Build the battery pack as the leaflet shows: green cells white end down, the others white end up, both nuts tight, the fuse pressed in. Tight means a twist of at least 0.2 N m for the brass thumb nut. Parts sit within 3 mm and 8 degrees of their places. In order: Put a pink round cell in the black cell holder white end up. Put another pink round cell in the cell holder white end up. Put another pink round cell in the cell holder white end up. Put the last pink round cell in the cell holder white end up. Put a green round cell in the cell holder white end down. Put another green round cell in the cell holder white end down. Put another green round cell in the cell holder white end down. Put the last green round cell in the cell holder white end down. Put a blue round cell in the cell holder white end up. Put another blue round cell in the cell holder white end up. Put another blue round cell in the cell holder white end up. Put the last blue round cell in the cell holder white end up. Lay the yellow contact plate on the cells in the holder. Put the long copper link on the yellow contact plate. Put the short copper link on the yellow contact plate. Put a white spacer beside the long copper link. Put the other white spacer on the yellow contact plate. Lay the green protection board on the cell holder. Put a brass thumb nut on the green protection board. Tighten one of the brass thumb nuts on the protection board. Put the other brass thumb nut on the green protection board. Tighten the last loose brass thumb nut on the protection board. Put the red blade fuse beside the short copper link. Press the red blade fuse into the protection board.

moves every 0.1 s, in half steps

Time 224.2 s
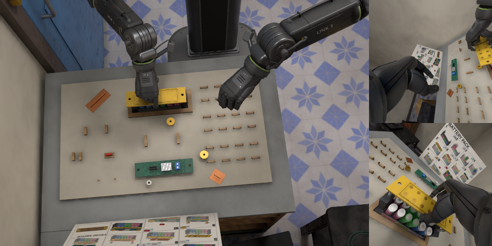C571 R459808382502600499506499400030t513509604i513565605m505537553r491535547l482535543e412772466 L511769360490597480579520557011t512477605i513444606m505463562r492466555l482467550e600724417

R499504528
R500508512
hold
hold
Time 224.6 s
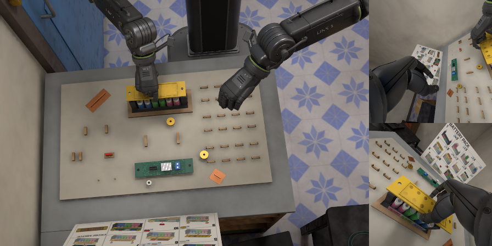C571 R459809385502600500507499400030t513509604i513565605m505537553r491535547l482535543e411772469 L511769360490598480579520558011t512477605i513444606m505463562r492466555l482467550e600724417

hold
hold
R501500504498500498500
R501504504
R499508504
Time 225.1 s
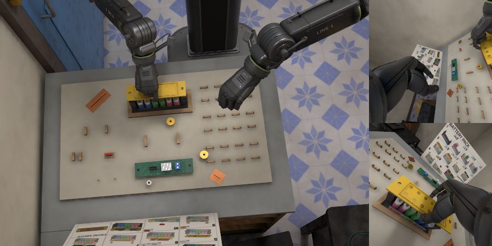C571 R459810385502600499507499400030t513509604i513565605m505537553r491535547l482535543e411772470 L511769360490598480579520557011t512477605i513444606m505463562r492466555l482467550e600724417

R500508502
R500508502
R502508502
R502510502
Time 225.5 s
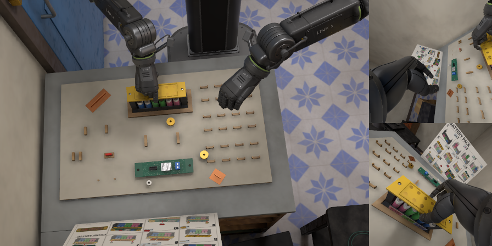C571 R459811385503600499507499400030t513509604i513565605m505537553r491535547l482535543e411772470 L511769360490598480579520557011t512477605i513444606m505463562r492466555l482467550e600724417

R502510502
R502512502
R500512502
R500512502
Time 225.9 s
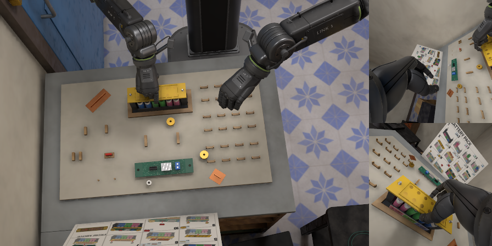C571 R459813385503600499507499400030t513509604i513565605m505537553r491535547l482535543e412773471 L511769360490598480579520557011t512477605i513444606m505463562r492466555l482467550e600724417

R502512502
R502512502
R501512504
R501510504
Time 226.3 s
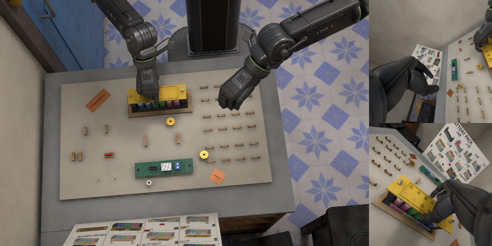C571 R459816385503600499507499400030t513509604i513565605m505537553r491535547l482535543e413773471 L511769360490598480579520557011t512477605i513444606m505463562r492466555l482467550e600724417

R502510502
R502510502
R500512502
R500510502
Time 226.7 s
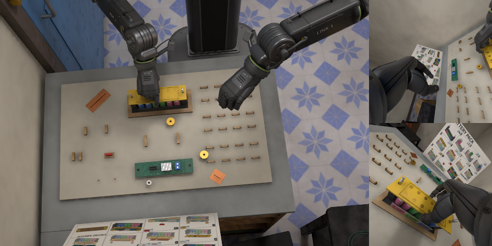C571 R459818385503600499507499400030t513509604i513565605m505537553r491535547l482535543e413773471 L511769360490598480579520557011t512477605i513444606m505463562r492466555l482467550e600724417

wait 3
Rt500506500i500495500r500501500
Rt500499500i500499500r500500499
Ri500501500r500499500
Rt500498500i500501500r500499500
Rt500498500i500502500
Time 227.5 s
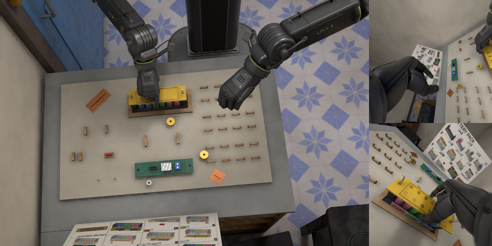C571 R459818385503600499507499400032t512507604i512566605m505537553r491534547l482535543e413773472 L511769360490598480579520557011t512477605i513444606m505463562r492466555l482467550e600724417

Rt500497500i500503500r500501500
Rt500495500i500508500m500499503r500500503l500499502
Rt500497500m500500505l500498504
Rt500499500m500500505r500499506l500499503
Rt500501500m500500505
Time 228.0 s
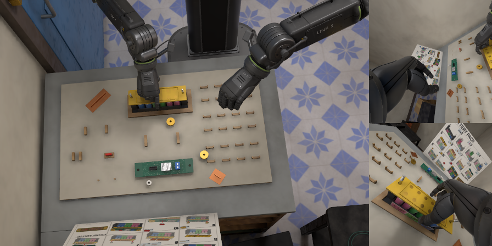C571 R459819385503600499507499400040t512503605i512574605m505537557r492534550l482533546e413773472 L511769360490597480579520557011t512477605i513444606m505463562r492466555l482467550e600724417

R502492502m500500504r500500502l501500501
R502482502m500500504r500500502l500500501
R500466502l500500501
R500454502l500500501
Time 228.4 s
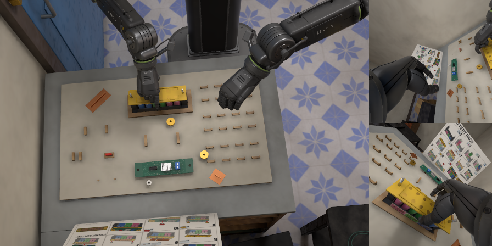C571 R459817385503600499507499400039t512504604i512574605m505537562r492534553l482533547e413773471 L511769360490598480579520557011t512477605i513444606m505463562r492466555l482467550e600724417

R500448502r500500502l500500501
R500454502l500500501
R500468502r500500501l500500501
R502482502l501500501
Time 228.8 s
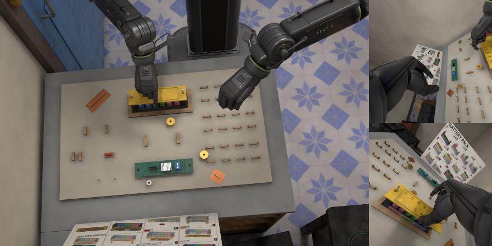C571 R459809385503600499507499400039t512504605i512574605m505537562r492534556l481533548e411772470 L511769360490598480579520557011t512477605i513444606m505463562r492466555l482467550e600724417

Rl501500502
R502496502
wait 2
Ri500501500
Rt500497500i500505500
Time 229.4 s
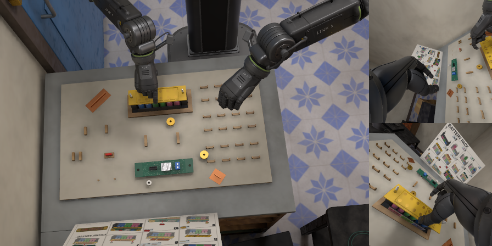C571 R459808385503600499507499400039t512504605i512575605m505537562r492534556l482533550e411772470 L511769360490598480579520557011t512477605i513444606m505463562r492466555l482467550e600724417

Rt500492500i500510500
Rt500488499i500512499
Rt500489498i500509498
Rt500493499
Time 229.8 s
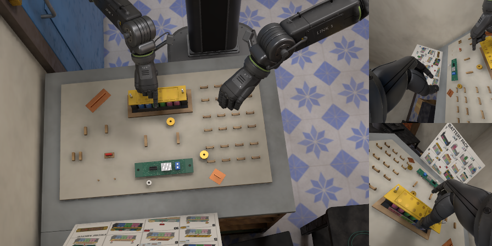C571 R459808385503600499507499400056t512493604i512587604m505537562r492534556l482533550e411772470 L511769360490598480579520557011t512477605i513444606m505463562r492466555l482467550e600724417

hold
hold
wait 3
Re519512508
Re545530521
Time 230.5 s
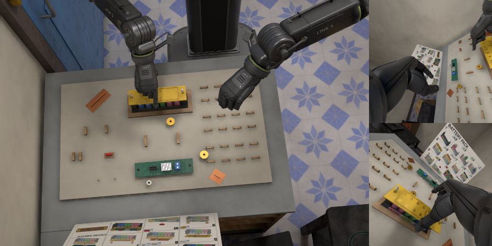C571 R459808385503600499507499400059t512490603i512586605m505537562r492534556l482533550e412772470 L511769360490598480579520557011t512477605i513444606m505463562r492466555l482467550e600724417

Re571544532
Re589548535
Re596546533
Re575532523
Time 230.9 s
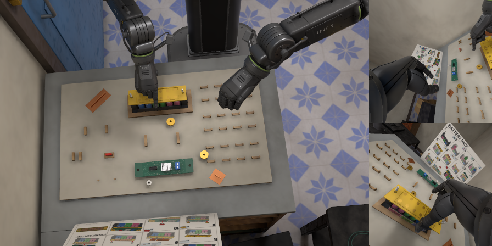C571 R459808385503600499507499400059t512490603i512586605m505537562r492534556l482533550e424779476 L511769360490598480579520557011t512477605i513444606m505463562r492466555l482467550e600724417

hold
hold
hold
hold
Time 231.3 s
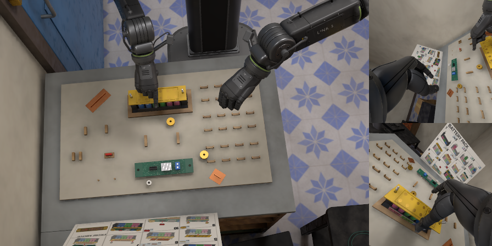C571 R459808385503600499507499400059t512490603i512586605m505537562r492534556l482533550e430781477 L511769360490597480579520557011t512477605i513444606m505463562r492466555l482467550e600724417

hold
hold
R489490502500498500500t500505501i500494500
R475484503500494500500t500509500i500488493
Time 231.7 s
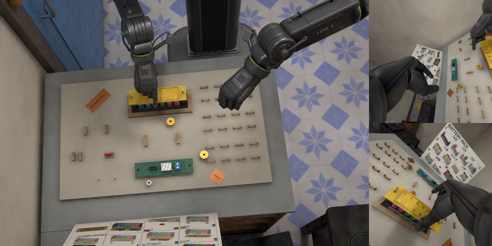C571 R458807385503600499507499400055t512492604i512583605m505537562r492534556l482533550e429781477 L511769360490597480579520557011t512477605i513444606m505463562r492466555l482467550e600724417

R450480507500488500500t500512495i500488491
R425482510500482500500t500513489i500489487
R400488511500474502500t500511487i501491491
R383492514500466502500t501511491i502490496
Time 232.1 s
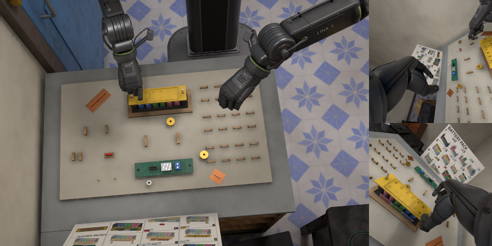C571 R446805387502600499519499402031t513508593i513567592m505537562r492534556l482533550e419777479 L511769360490597480579520557011t512477605i513444606m505463562r492466555l482467550e600724417

R375496515500460502500t501511496i501491499e397428519
R373500514500458502500t501510498i501488500e404424514
R375512513500456502500t501511499i500494500e419426507
R380528511500456502500i501495500e435436498
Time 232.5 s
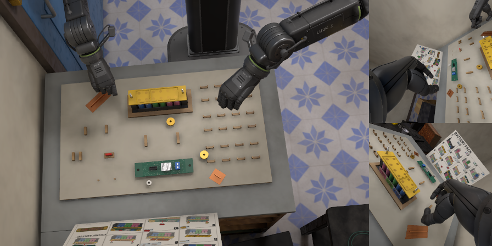C571 R425806389501600500542500409013t514521590i514556592m505537562r492534556l482533550e402764482 L511769360490597480579520557011t512477605i513444606m505463562r492466555l482467550e600724417

R394554510500458500500i501497500e460458486
R413578508500462502500t500502500i500498499
R442590507498468502500t500496500i501495499m500500499r500500499l500500499
R466590506500474502500t500498500i500499500m500499500r500501500l500499500
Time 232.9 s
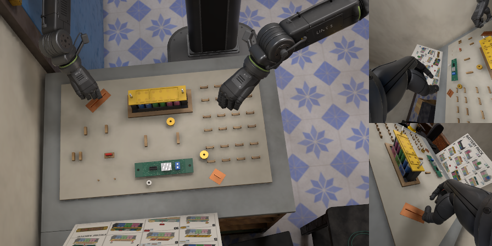C571 R411819390501600500561500420010t514522590i515552591m505537562r492534555l482533549e398760480 L511769360490598480579520557011t512477605i513444606m505463562r492466555l482467550e600724417

R485574505500482502500t500501500r500501500
R495554503500488502500t500504499i500499499m500500499
R500532502t500501500i499501500m500501500r500499500
Rt500501500i500499500r500499500
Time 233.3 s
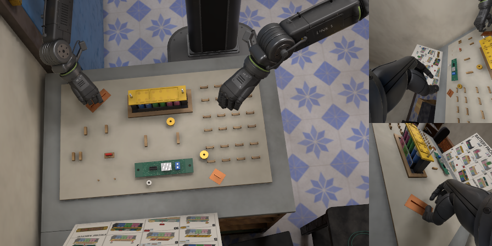C571 R409828390500600500566500425008t514524590i515552591m506537562r492534556l482532550e400763476 L511769360490598480579520557011t512477605i513444606m505463562r492466555l482467550e600724417

Rt500503499i500497499m500500499r500500499l500501499
Rt500501500i500499500m500499500r500501500l500501500
Rt500501500i500501500r500501500
Rm500500501r500500501l500500501
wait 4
R504498503
hold
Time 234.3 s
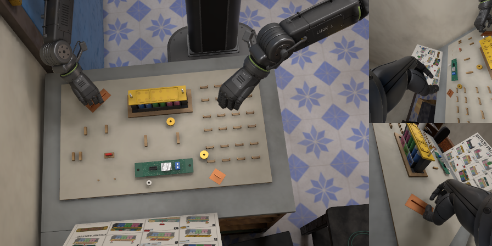C571 R409829390500600500566500425006t514526590i515552591m506537562r492534556l482533550e401763476 L511769360490598480579520557011t512477605i513444606m505463562r492466555l482467550e600724417

hold
hold
R504510503498500500500
R504522503496500497500
R504534501
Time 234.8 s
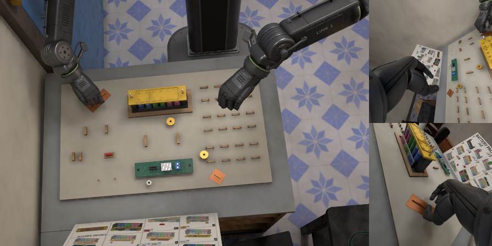C571 R410830390501600500566499425006t514526590i515552591m506537562r492534556l482533550e401764476 L511769360490598480579520557011t512477605i513444606m505463562r492466555l482467550e600724417

R502540500496500497500
R502538500
R502530502
hold
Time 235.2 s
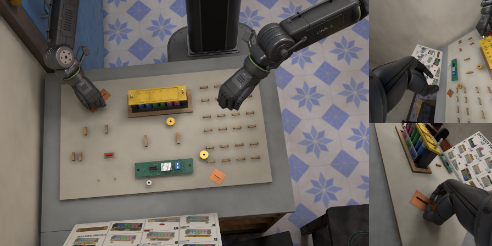C571 R410837390502600498566497425006t514526590i515552591m506537562r492534556l482533550e404767474 L511769360490598480579520557011t512477605i513444606m505463562r492466555l482467550e600724417

R502506502
hold
hold
hold
Rt500505501i500496501
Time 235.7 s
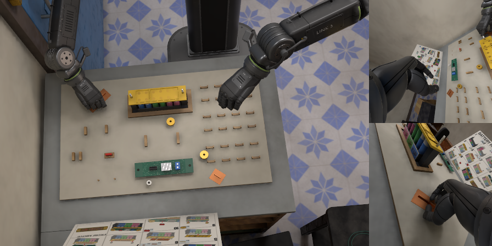C571 R410838390502600498566497425006t514526590i515552591m506537562r492534556l482533550e405767474 L511769360490598480579520557011t512477605i513444606m505463562r492466555l482467550e600724417

hold
Ri500495500
R502500502t500503500i500495500
Rt500503500i500495500
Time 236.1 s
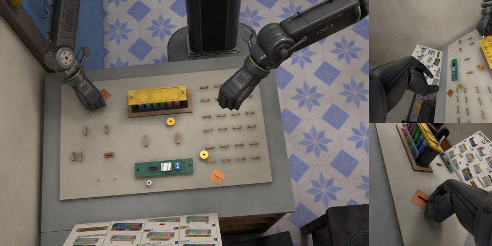C571 R410838390502600498566497425000t514531591i515547592m506537562r492534556l482533550e405767474 L511769360490598480579520557011t512477605i513444606m505463562r492466555l482467550e600724417

Ri500495500
Rt500500499i500499499
Rt501502498i501498498m500500498r500500498l501500499
R502498502t501503497m500500497l501500498
R502492502t501504498i501496498r500500497
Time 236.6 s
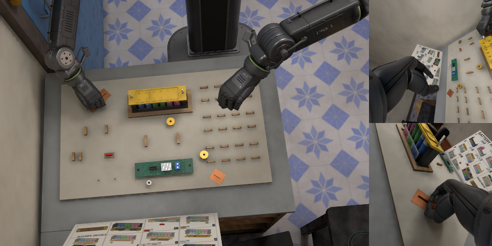C571 R410838390502600498566497425000t515532590i516545591m506537561r492534555l482533549e405767474 L511769360490598480579520557011t512477605i513444606m505463562r492466555l482467550e600724417

R502486502m500500497l500500498
R502480502m500500497r500500498l500500498
R502478502r500500498l500500498
R502480502m500500497r500500498l500500498
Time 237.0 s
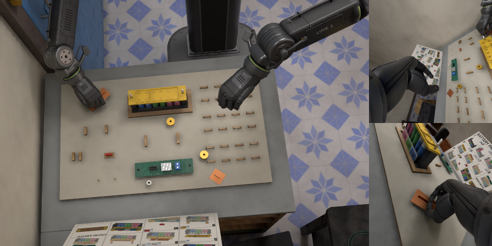C571 R410835390502600498566497425000t515532590i516544591m506537557r492534552l482533547e404766474 L511769360490598480579520557011t512477605i513444606m505463562r492466555l482467550e600724417

Rr500500498
hold
Rm500501499r500501498l500501498
R502496502
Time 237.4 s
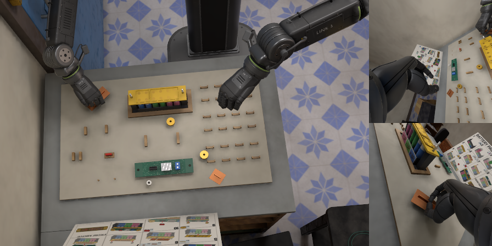C571 R410834390502600498566497425000t515532590i516544591m506537555r492534550l482533545e403766475 L511769360490598480579520557011t512477605i513444606m505463562r492466555l482467550e600724417

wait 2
Rr500501499
hold
R502496502
R502482502500502500500
R502464502500504500500
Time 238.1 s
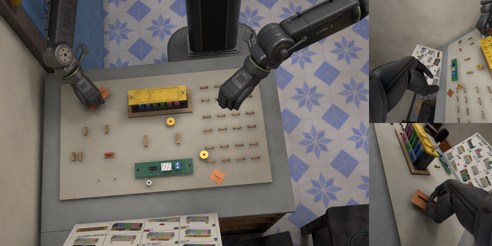C571 R410833390502600498566497425000t515532590i516544591m506538555r492536548l482534544e403765475 L511769360490598480579520557011t512477605i513444606m505463562r492466555l482467550e600724417

R504438501500510500500
R510416502498516500500
R524396501498524500500
R547388501498532500500
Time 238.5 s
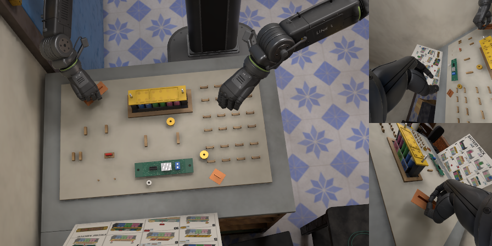C571 R411821389502600497559497420000t515532590i516544591m506538555r492536548l482534544e399761480 L511769360490598480579520557011t512477605i513444606m505463562r492466555l482467550e600724417

R578404499498538500500e505502529
R605428496498544498500e535534521
R622460493496546497500e568564509
R630484492496548499500
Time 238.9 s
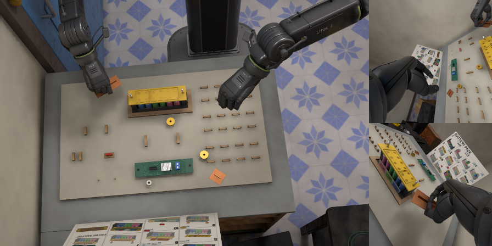C571 R425809389501600497539497408000t515532590i516544591m506538555r492536548l482534544e403764484 L511769360490598480579520557011t512477605i513444606m505463562r492466555l482467550e600724417

R634502491496548499500
R636510492496546499500
R636516492496542501500
R630518492496538501500
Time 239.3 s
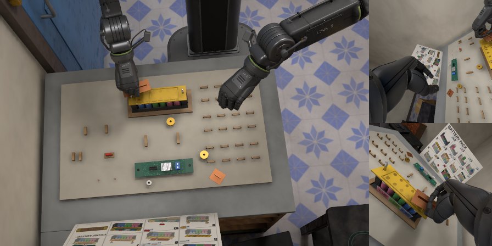C571 R447810387500600495514495401000t515532590i516544591m506538555r492536548l482534544e423778484 L511769360490598480579520557011t512477605i513444606m505463562r492466555l482467550e600724417

R613524493496530501500
R591528495498522502500e589526491
R558530497e545512490
R531528500498506500500e512504492
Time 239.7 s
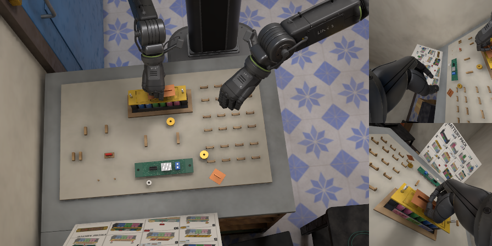C571 R464815386498600494499494400000t515532590i516544591m506538555r492536548l482534544e439784482 L511769360490597480579520557011t512477605i513444606m505463562r492466555l482467550e600724417

Re497500495
R502510502
hold
hold
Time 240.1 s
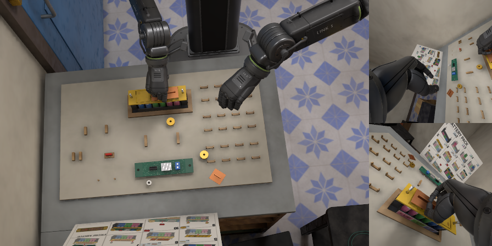C571 R465817386499600493498493400000t515532590i516544591m506538555r492536548l482534544e439784482 L511769360490597480579520557011t512477605i513444606m505463562r492466555l482467550e600724417

hold
hold
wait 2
R498498502
hold
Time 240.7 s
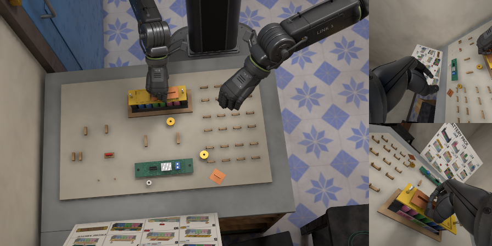C571 R465817386499600493498493400000t515532590i516544591m506538555r492536548l482534544e439784482 L511769360490597480579520557011t512477605i513444606m505463562r492466555l482467550e600724417

hold
hold
R497500504500502502500
R497500504499506504500
R497502504497506504500
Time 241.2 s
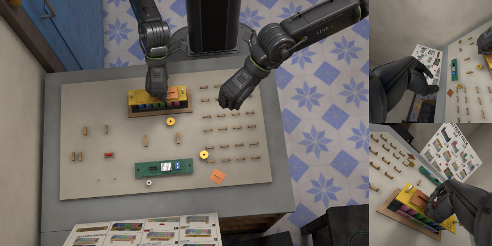C571 R464818386498600493497493400000t515532590i516544591m506538555r492536548l482534544e439784482 L511769360490597480579520557011t512477605i513444606m505463562r492466555l482467550e600724417

R499504504
R500506502
R500506502
R500504502
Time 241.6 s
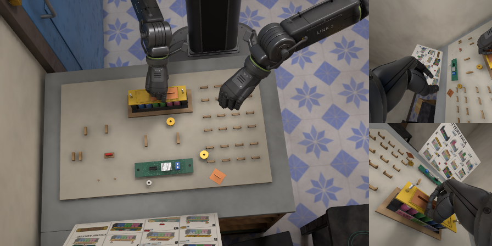C571 R464819386497600492496492400000t515532590i516544591m506538555r492536548l482534544e440784483 L511769360490597480579520557011t512477605i513444606m505463562r492466555l482467550e600724417

R500504502
hold
Rt501503500i500496498
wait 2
Rt501501500i501498499
Rt500500499i501500500
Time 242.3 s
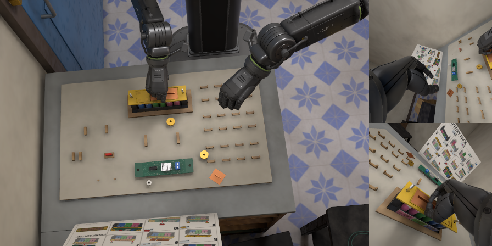C571 R464819386497600492496492400000t515532590i516544591m506538555r492536548l482534544e440784483 L511769360490597480579520557011t512477605i513444606m505463562r492466555l482467550e600724417

Rt500499500i500501500
Rt500498500i500502500
Rt500497500i500503500
Rt500496500i500504500
Rt500493501i499508500m500499503r500499502l500500501
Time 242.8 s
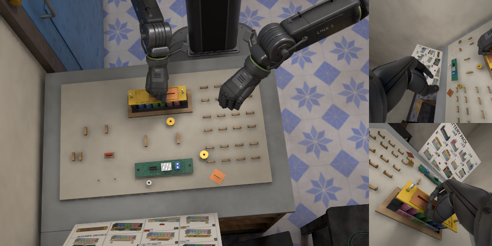C571 R464819386497600492496492400000t515530589i516547591m506538555r492536548l482534544e440784483 L511769360490597480579520557011t512477605i513444606m505463562r492466555l482467550e600724417

Rt500492502i499508501m500500505r500498503l500500503
Rt500495501i499504500m500499506r500497503l500499502
Rt500496501i499501500r500499504l501498503
R500496502t500499501i499499500m500500503r500500504l501499504
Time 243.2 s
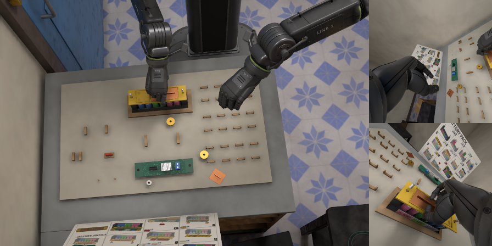C571 R464819386497600492496492400007t515525590i515553591m506537560r492533552l482533546e440784483 L511769360490597480579520557011t512477605i513444606m505463562r492466555l482467550e600724417

R499484504t500502500i500497499m499500500r500501502l500500502
R500466502t500504499i500496498m500500497r500501499l500501499
R500446502m500500497
R500432502t500500501i500502501m500500502r500500502l500500501
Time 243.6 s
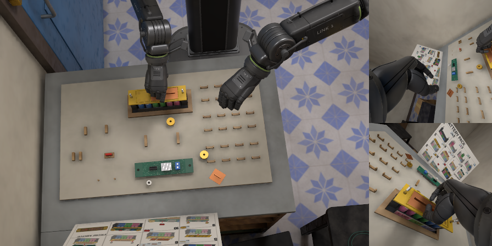C571 R464815386497600492496492400003t515528589i515550590m505537559r492534553l482533547e440784482 L511769360490597480579520557011t512477605i513444606m505463562r492466555l482467550e600724417

R502428502m500500502r500500502
R502434502
R500448502m500500502r500500501l500500501
R500464502
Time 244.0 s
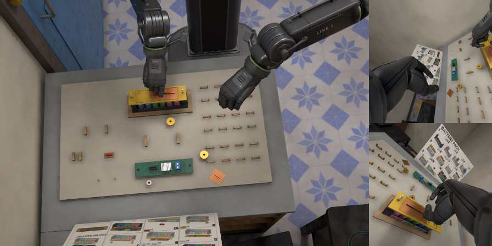C571 R464804386497600492496492400006t515527591i515553591m505536561r492534555l482533549e440784480 L511769360490597480579520557011t512477605i513444606m505463562r492466555l482467550e600724417

Rm500500501
hold
hold
hold
